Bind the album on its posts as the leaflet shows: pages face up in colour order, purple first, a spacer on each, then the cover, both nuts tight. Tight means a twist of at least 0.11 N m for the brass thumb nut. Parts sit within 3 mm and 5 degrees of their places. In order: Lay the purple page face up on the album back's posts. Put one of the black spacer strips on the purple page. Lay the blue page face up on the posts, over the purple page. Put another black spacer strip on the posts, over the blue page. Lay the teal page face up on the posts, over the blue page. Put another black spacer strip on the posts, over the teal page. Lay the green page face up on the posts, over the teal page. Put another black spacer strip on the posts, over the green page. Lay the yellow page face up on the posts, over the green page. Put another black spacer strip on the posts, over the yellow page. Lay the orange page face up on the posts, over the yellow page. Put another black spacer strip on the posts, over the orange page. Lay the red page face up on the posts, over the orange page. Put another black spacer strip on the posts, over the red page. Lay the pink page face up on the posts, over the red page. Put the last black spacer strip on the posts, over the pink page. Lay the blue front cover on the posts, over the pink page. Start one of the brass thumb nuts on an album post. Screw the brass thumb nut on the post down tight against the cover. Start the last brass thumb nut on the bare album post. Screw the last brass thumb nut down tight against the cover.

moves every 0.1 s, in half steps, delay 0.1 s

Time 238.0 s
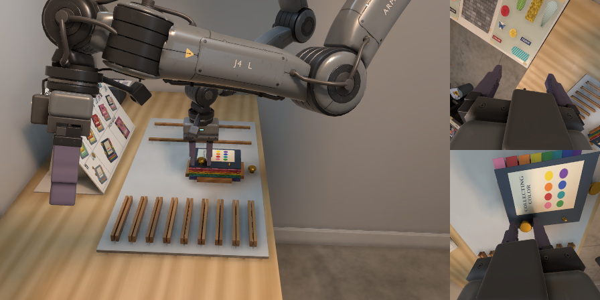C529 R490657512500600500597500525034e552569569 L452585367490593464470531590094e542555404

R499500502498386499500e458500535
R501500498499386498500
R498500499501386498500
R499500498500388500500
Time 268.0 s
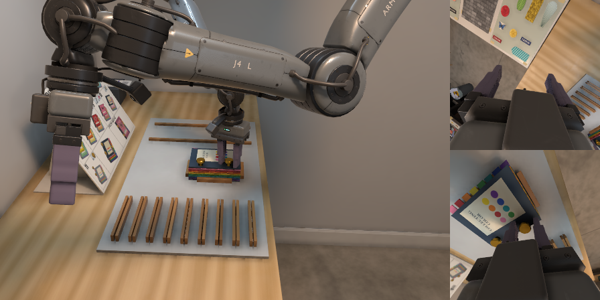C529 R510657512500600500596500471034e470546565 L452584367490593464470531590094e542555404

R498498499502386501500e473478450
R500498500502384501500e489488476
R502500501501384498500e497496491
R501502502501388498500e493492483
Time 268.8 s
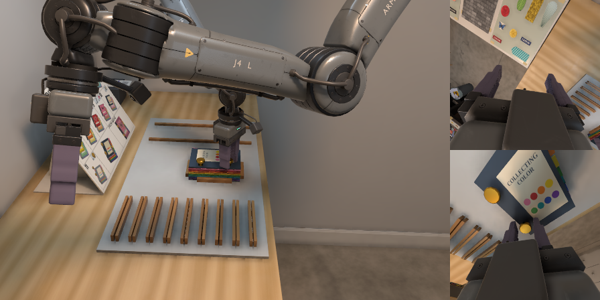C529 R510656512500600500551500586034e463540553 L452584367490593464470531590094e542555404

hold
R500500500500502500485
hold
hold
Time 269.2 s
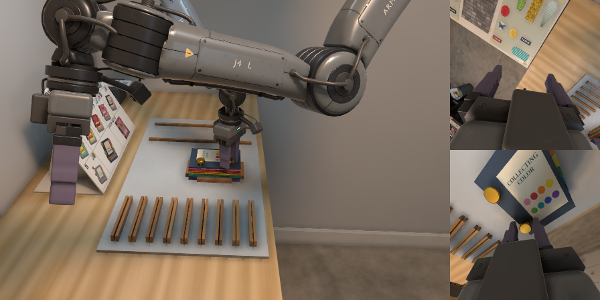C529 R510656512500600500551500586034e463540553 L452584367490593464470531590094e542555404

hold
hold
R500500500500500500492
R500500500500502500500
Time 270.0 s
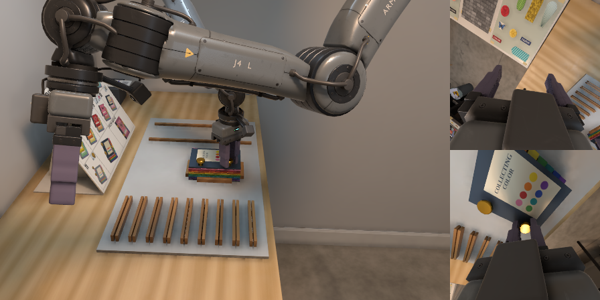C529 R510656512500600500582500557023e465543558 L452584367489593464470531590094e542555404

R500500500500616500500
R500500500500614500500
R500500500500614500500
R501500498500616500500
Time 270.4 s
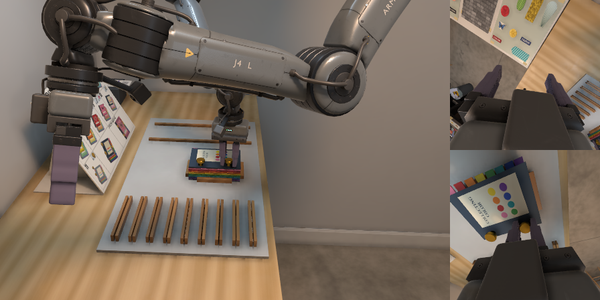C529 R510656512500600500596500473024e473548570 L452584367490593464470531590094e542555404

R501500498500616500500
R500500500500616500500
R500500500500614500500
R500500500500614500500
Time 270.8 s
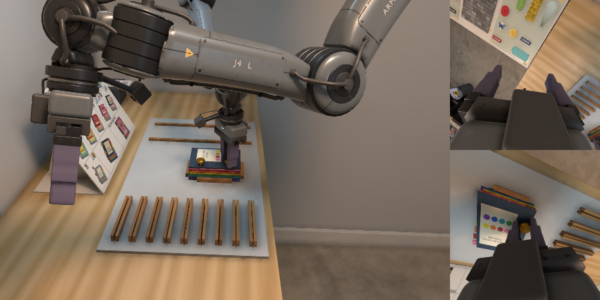C529 R510657512500600500530500404024e486554580 L452584367490593464470531590094e542555404

R501500498500616500500
R501500498500616500500
R501500498500616500500
R501500498500614500500
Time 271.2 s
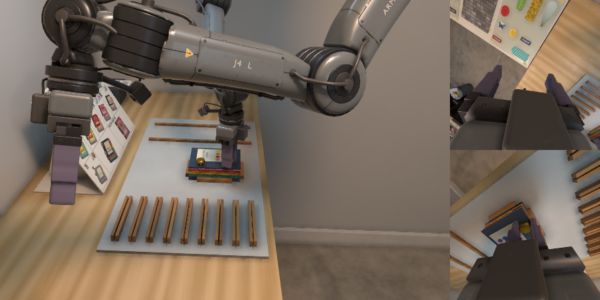C529 R510657512500600500445500417024e499558586 L452584367490593465470531590094e542555404

R501500498500614500500
R501500498500614500500
R501500498500616500500
R501500498500616500500
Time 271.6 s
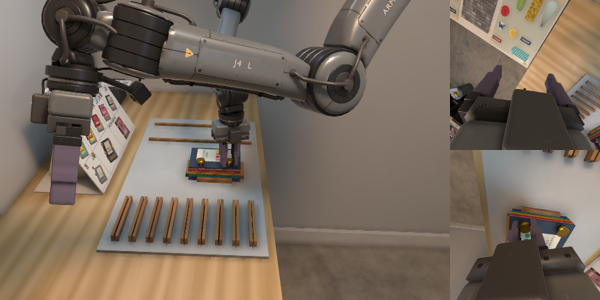C529 R510657512500600500402500478024e510561589 L452584367490593465470531590094e542555404

R501500498500614500500
R500500500500614500500
R500500500500614500500
R500500500500616500500
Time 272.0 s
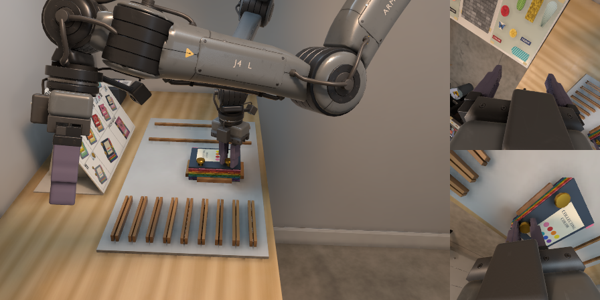C529 R510657512500600500428500570024e533563589 L452584367490593464470531590094e542555404

R500502500500616500500
R500502500500614500500
R500502500500614500500e563502473
R500502500500614500500
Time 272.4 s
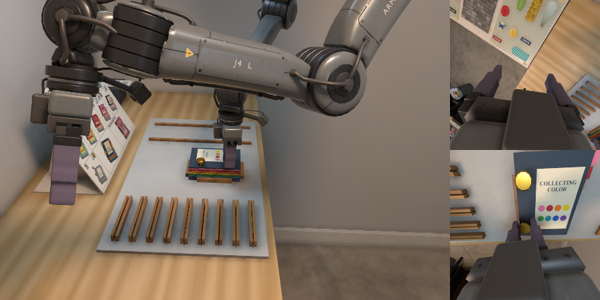C529 R510657512500600500509500600024e549564585 L452584367490593464470531590094e542555404

R500502500500616500500
R500502500500616500500
R500502500500614500500
R500502500500614500500e556498440
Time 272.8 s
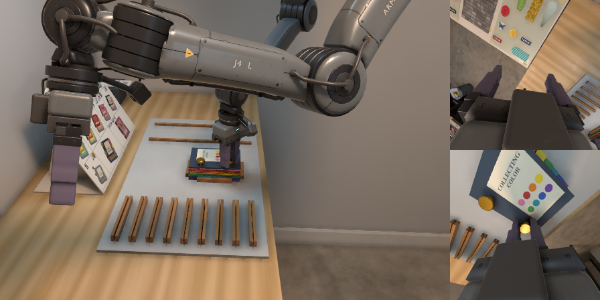C529 R510657512500600500582500557024e562564574 L452584367490593464470531590094e542555404

R500502500500614500500
R498502499500616500500e554492420
R498502499500616500500
R500502500500614500500e535490433
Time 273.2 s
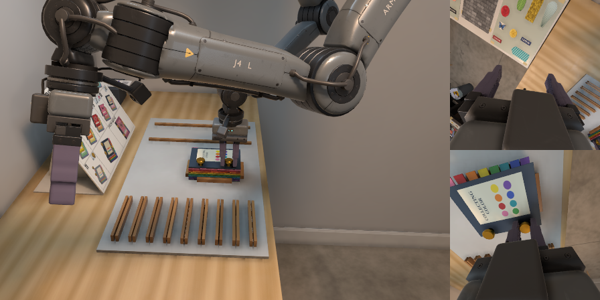C529 R510657512500600500596500472024e574562557 L452584367489593464470531590094e542555404

R500502500500614500500e514496475
R500502500500612500500e501500496
R500502500500574500500e499500502
R500502500500528500500
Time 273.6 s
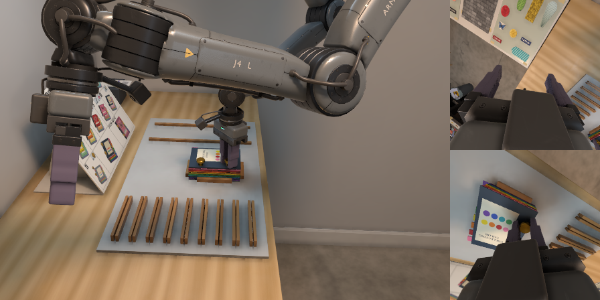C529 R510657512500600500551500414024e575561554 L452584367489593464470531590094e542555404

hold
hold
R500500500500500500500
hold
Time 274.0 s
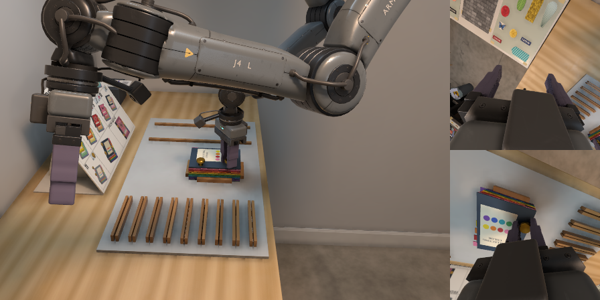C529 R510657512500600500548500412024e576561554 L452584367489593464470531590094e542555404

R500500500
hold
R500500500500500500500
hold
hold
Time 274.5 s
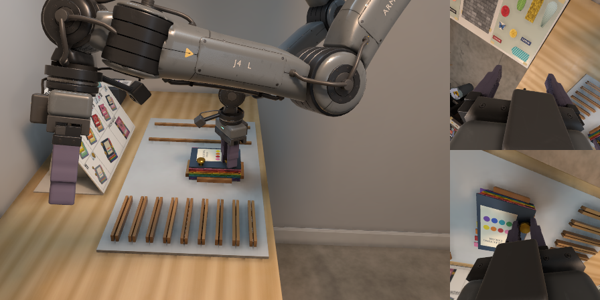C529 R511657512500600500546500411024e576561553 L452584367490593464470531590094e542555404

hold
R500500500500498500511
hold
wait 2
R497498495500490500500 L500498500
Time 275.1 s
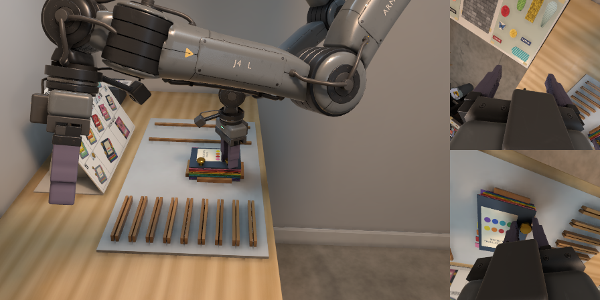C529 R511657513501600500546500411035e576561553 L452584367490593464470531590094e542555404

R496498493499448502500
R495500494499406502500e460512576
R498502499500388500500
R499500498498384499500e446508575
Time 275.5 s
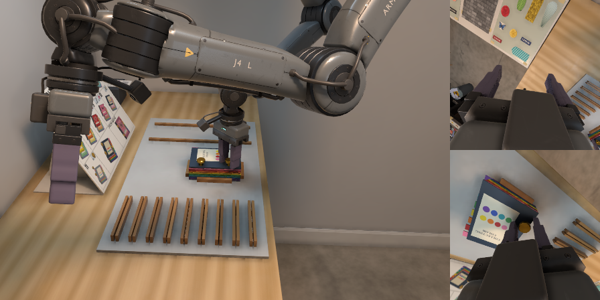C529 R510657512500600501582501442035e568563567 L452584367490593464470531590094e542555404

R499498496498382499500
R500500500500384500500
R501500498498384499500
R501500498499384498500e443500541
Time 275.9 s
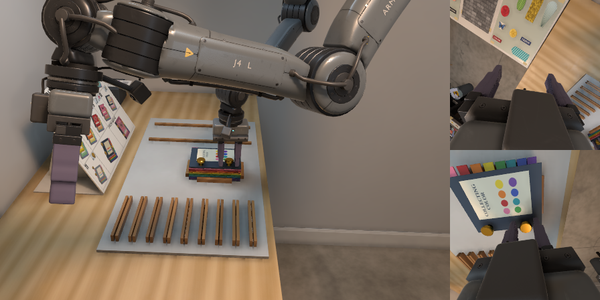C529 R510657512499600501596500527035e556564580 L452584367490593464470531590094e542555404

R500498500501386498500
R498500499500386500500
R501500496498384499500
R501500498499384498500
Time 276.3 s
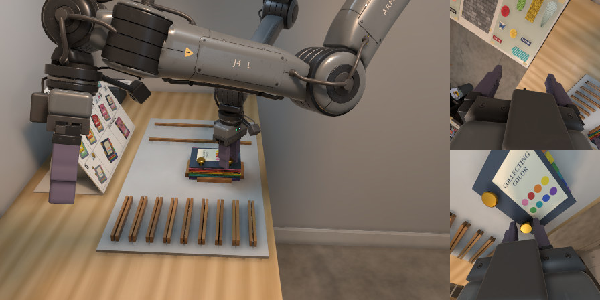C529 R510657512499600500540500592035e541564588 L452584367490593464470531590094e542555404

R500500500501386498500e427498513
R500500500500386500500
R498500499500386500500
R501500498501386498500
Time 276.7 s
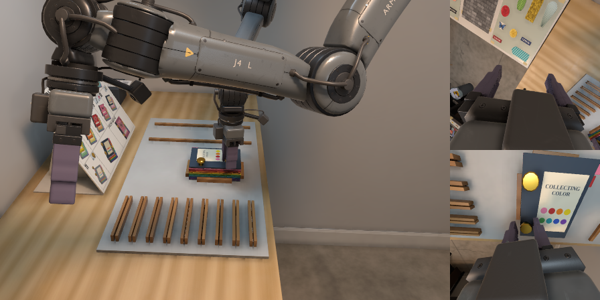C529 R510657512499600500455499589035e524563590 L452584367490593464470531590094e542555404

R501500498501384498500
R500500500501386498500
R500500500500386500500
R500500500500386500500e422484482
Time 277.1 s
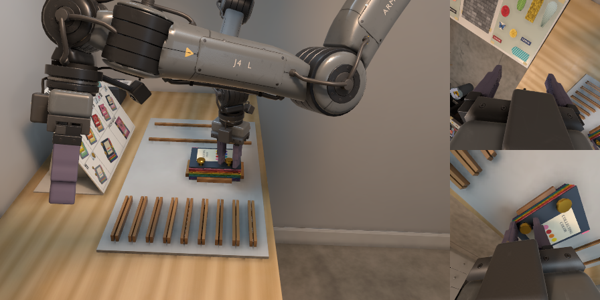C529 R510657512499600500405499532035e511561589 L452584367490593464470531590094e542555404

R500500500501386498500
R500500500501384498500
R502500501500384500500
R500500500500386500500
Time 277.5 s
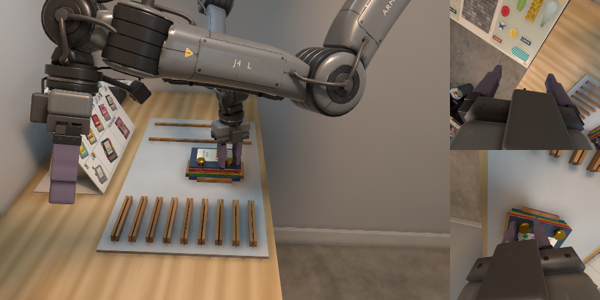C529 R510657512500600500421500438035e492556583 L452584367490593464470531590094e542555404

R501500498501386498500
R501500498500386500500
R500498500500384500500
R500498500500384500500e450476459
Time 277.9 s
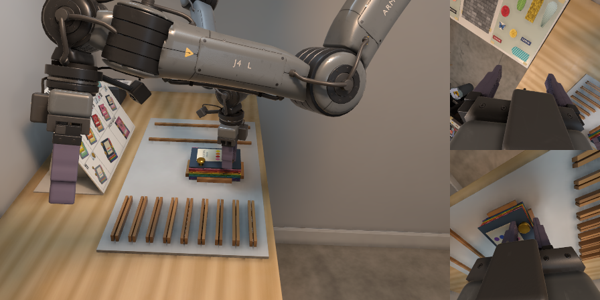C529 R510657512500600500486500401035e484553579 L452584367490593464470531590094e542555404

R498500499500384500500
R500500500500386500500
R502500501501386498500
R500500500500384500500
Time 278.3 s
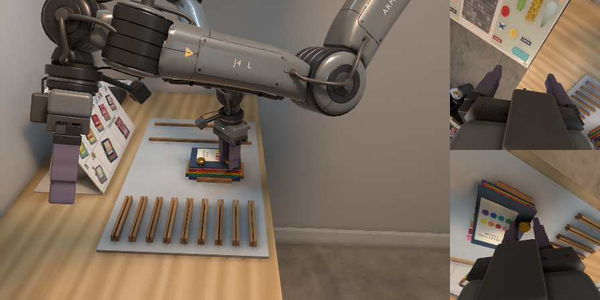C529 R510657512500600500568500426035e474548570 L452584367490593464470531590094e542555404

R498500499500384500500
R502498501500386500500
R500498500500386500500e477480458
R500500500500384500500e490492478
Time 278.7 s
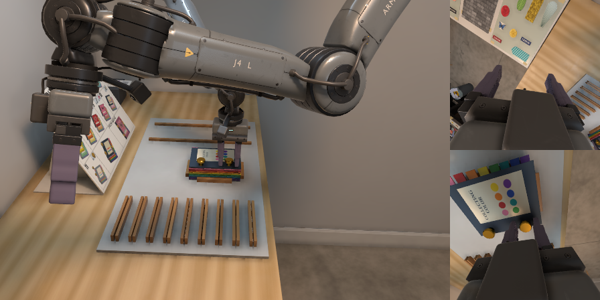C529 R510656512500600500599500516035e465542557 L452584367490593464470531590094e542555404

R500500500500384500500e497498491
R502500501500390500500
R500500500500428500500e491490474
hold
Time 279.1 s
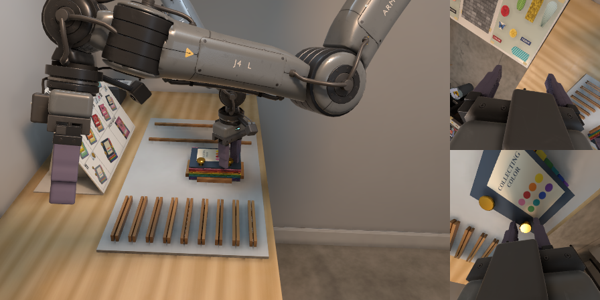C529 R510656512500600500561500579035e463540553 L452584368490593464470531590094e542555404

hold
hold
R501500498500500500500
R500500500
R500500500500500500485
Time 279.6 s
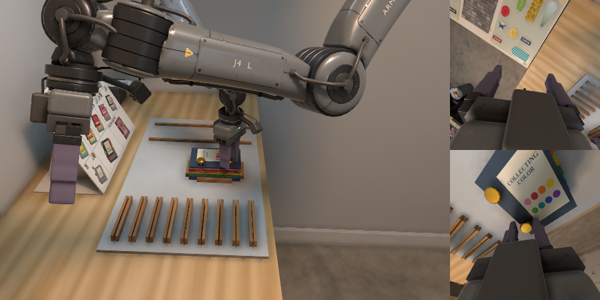C529 R510656512500600500551500586035e463540552 L452584367490593464470531590094e542555404

hold
hold
hold
hold
R500500500500500500493
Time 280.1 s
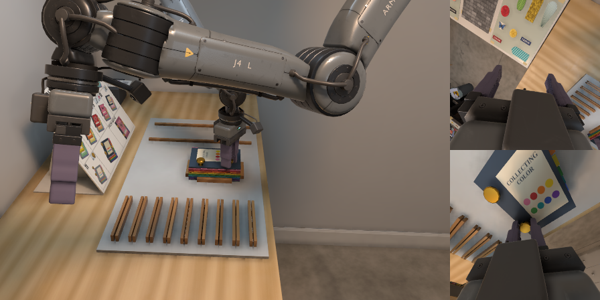C529 R510656512500600500551500586024e463540552 L452584367490593464470531590094e542555404

R500500500500522500500
R501500498500568500500
R501500498500604500500
R500500500500614500500
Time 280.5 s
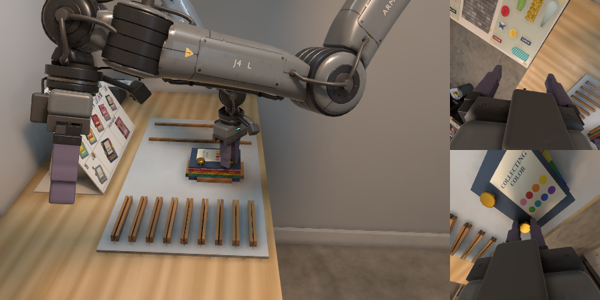C529 R510656512500600500577500564023e466543559 L452584367489593464470531590094e542555404

R500500500500614500500
R500500500500616500500
R500500500500616500500
R500500500500614500500
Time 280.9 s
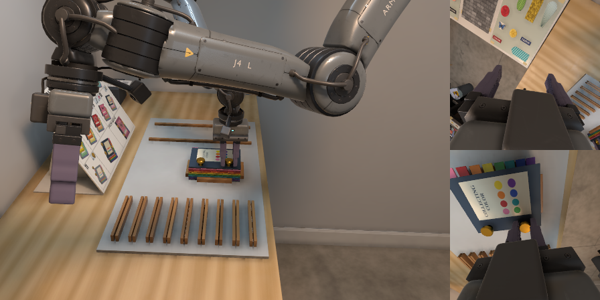C529 R510656512500600500598500481023e475549571 L452584367489593464470531590094e542555404

R500500500498614499500
R500500500498616499500
R500500500500616500500
R500500500500614500500
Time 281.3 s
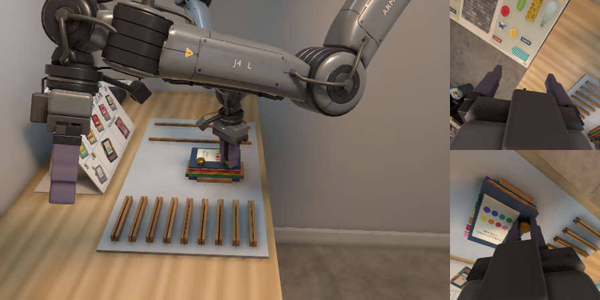C529 R510656512500600500557500418023e482553577 L452584367490593464470531590094e542555404

R501500498498614499500
R501500498500616500500
R501500498500616500500
R501500498498616499500
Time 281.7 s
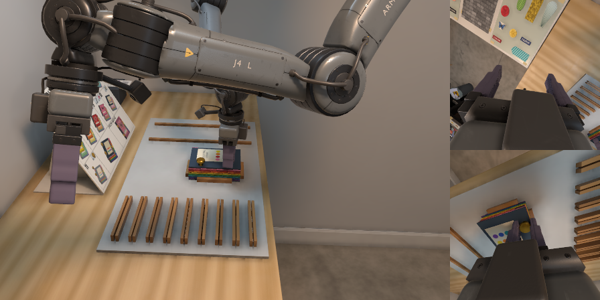C529 R510657512500600500473500404023e494557584 L452584368490593465470531590094e542555404

R501500498498614499500
R501500498500614500500
R501500498500616500500
R501500498500616500500
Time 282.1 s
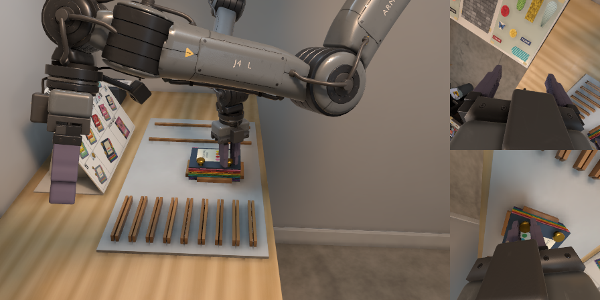C529 R510657512500600500405500470023e513561589 L452584367490593465470531590094e542555404

R501500498500616500500
R501500498500614500500
R499500498500614500500
R499500498500616500500e573504493
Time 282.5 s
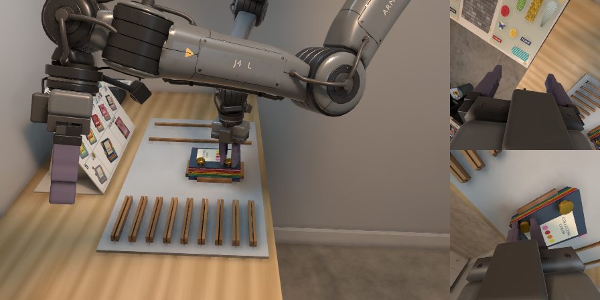C529 R510657512500600500416500554023e531564590 L452584367490593465470531590094e542555404

R499500498500616500500
R499500498500614500500
R498500499500614500500
R498500499500614500500
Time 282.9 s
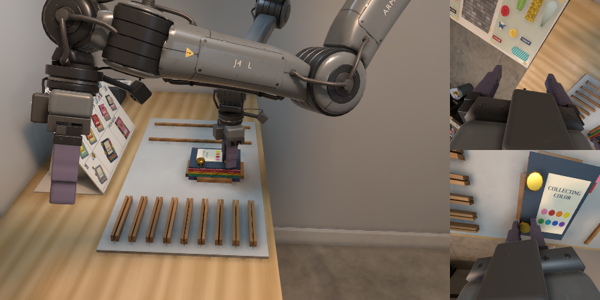C529 R510657512500600500478500598023e543564587 L452584367490593464470531590094e542555404

R498500499500614500500
R498500499500614500500
R498500499500614500500e553500456
R498500499500614500500
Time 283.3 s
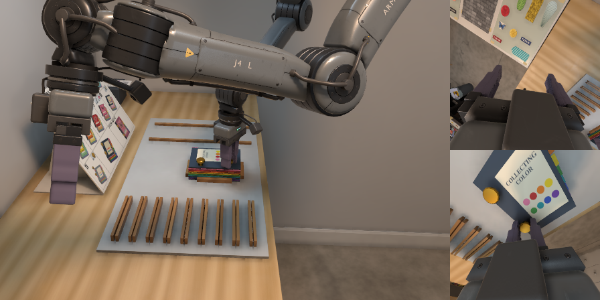C529 R510657512500600500562500579023e557564579 L452584367490593464470531590094e542555404

R498500499500614500500
R498500499500614500500
R498500499500614500500e552490418
R500500500500614500500e546488418
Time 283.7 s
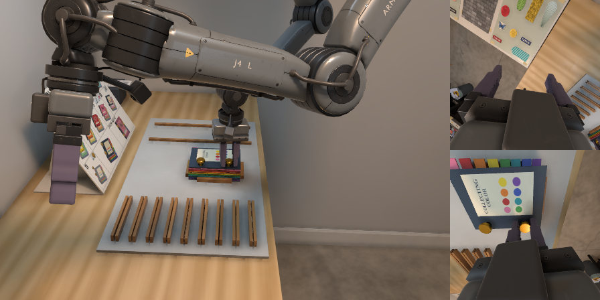C529 R510657512500600500600500491023e572563561 L452584367490593464470531590094e542555404

R500500500500614500500e527490446
R500502500500614500500e510496482
R500502500500592500500e502500501
R500500500500546500500
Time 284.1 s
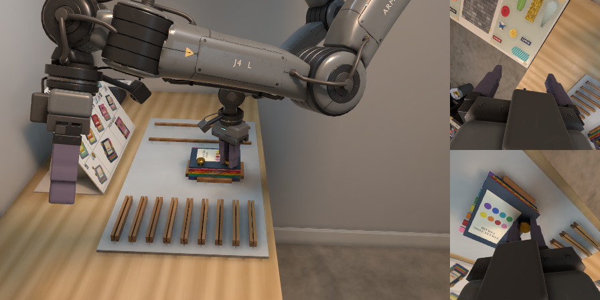C529 R510657512500600500559500419023e575561554 L452584367489593464470531590094e542555404

R500500500500512500500 L500500500
hold
hold
R500500500500498500511
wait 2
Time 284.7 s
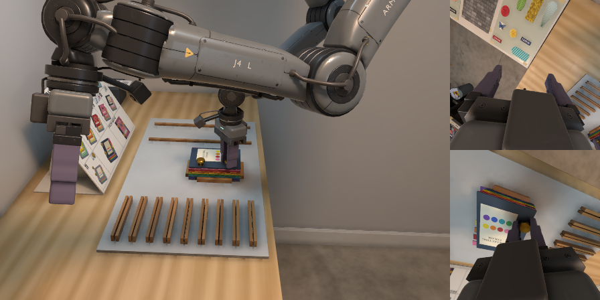C529 R510657512500600500549500413023e576561553 L452584367490593464470531590094e542555404

hold
hold
hold
R500500500500478500500e490502524
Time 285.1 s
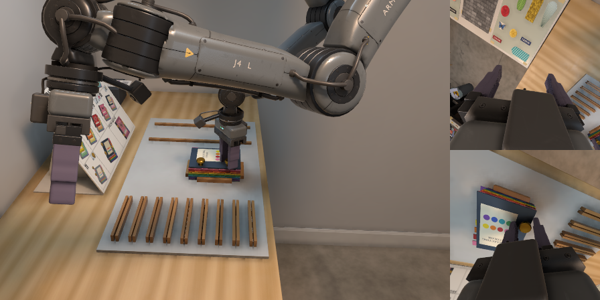C529 R510657512500600500549500413034e576561553 L452584367490593464470531590094e542555404

R501500498500432500500
R499500502500398500500e456512581
R498500499498388499500
R498500499498386499500e447506572
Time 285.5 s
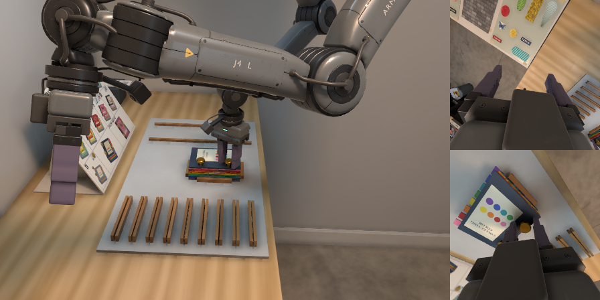C529 R510657512500600500588500452034e570563564 L452584367490593464470531590094e542555404

R501500498498384499500
R500500500500384500500
R501500498500386500500
R501500498498386499500e442500539
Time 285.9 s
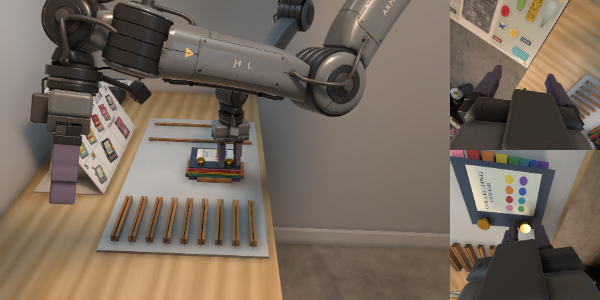C529 R510657512500600501588500547034e554564581 L452584367490593464470531590094e542555404

R500500500499386498500
R498500499501386498500
R499500498500386500500
R501500498498386499500e427496519
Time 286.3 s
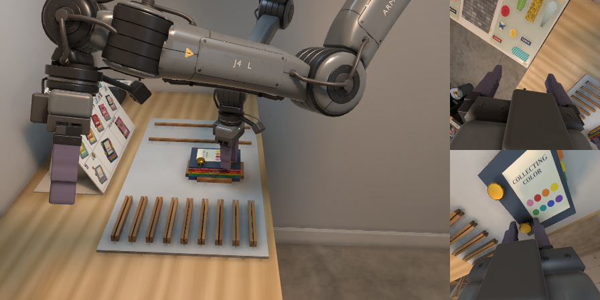C529 R510657512499600501520499598034e539564588 L452584367490593464470531590094e542555404

R500500500499386498500
R500500500501386498500
R501500498500386500500
R501500498500388500500e415492497
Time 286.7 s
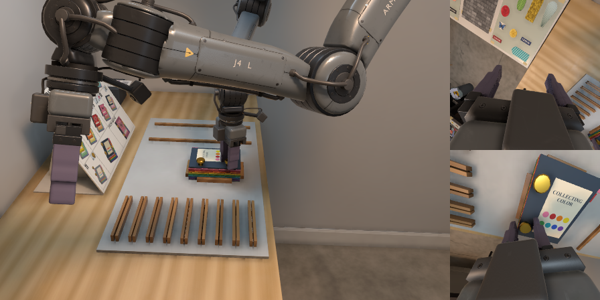C529 R510657512499600500446499584034e527563590 L452584367490593464470531590094e542555404

R501500498501388498500
R498500499501386498500
R501500498501386498500
R500500500500386500500
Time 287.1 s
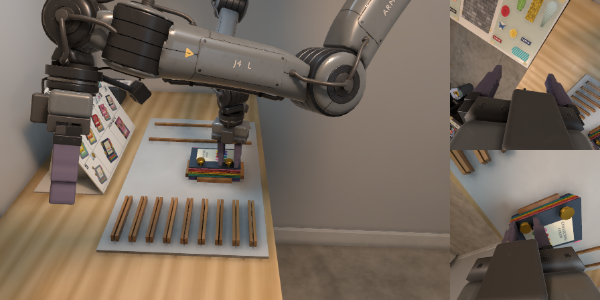C529 R510657512499600500401499512034e509561589 L452584367490593464470531590094e542555404

R500500500500386500500
R499500502501386498500
R501500498501386498500
R501500498500386500500e440480469
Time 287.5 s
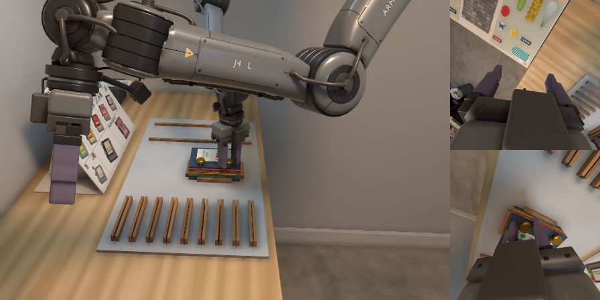C529 R510657512500600500435500424034e491556583 L452584367490593464470531590094e542555404

R500500500500386500500
R500500500500386500500
R502500499500386500500
R500500500500386500500
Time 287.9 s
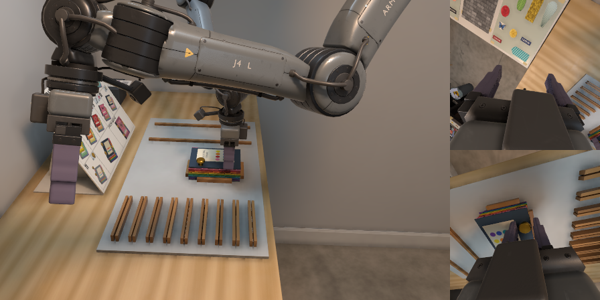C529 R510657512500600500517500401034e480552575 L452584367490593464470531590094e542555404

R500500500501386498500
R500498500500384500500
R500498500500386500500e457474449
R500500500500386500500
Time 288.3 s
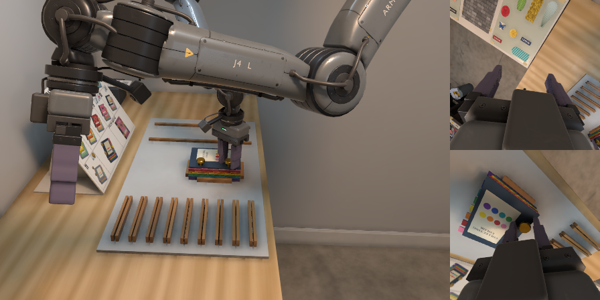C529 R510657512500600500587500450034e470547566 L452584367490593464470531590094e542555404

R499500498500386500500
R502500501500386500500e473478450
R500500500500386500500e487488473
R500500500500386500500e497496491
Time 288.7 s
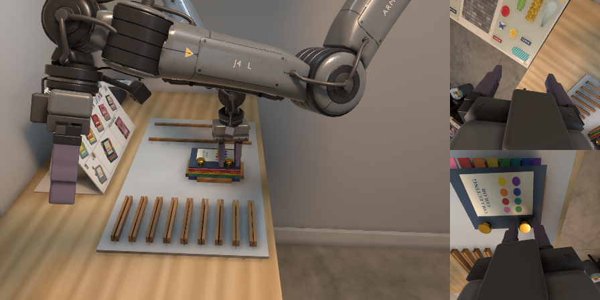C529 R510657512500600500597500524034e465542557 L452584367490593464470531590094e542555404

R499500502502384501500e495494484
R500500500502406501500
R501500498500454500500
R500500500500488500500
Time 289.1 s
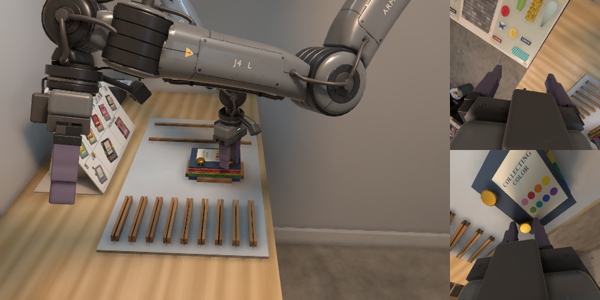C529 R510657511500600500554500584034e463540552 L452584367490593464470531590094e542555404

hold
hold
hold
R499500502501500498485
hold
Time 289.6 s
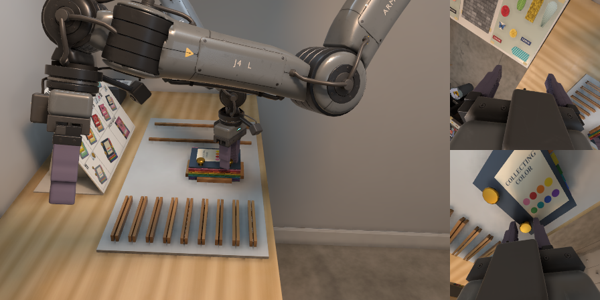C529 R510657512500600500554500584034e463540552 L452584367490593464470531590094e542555404

hold
hold
hold
hold
hold
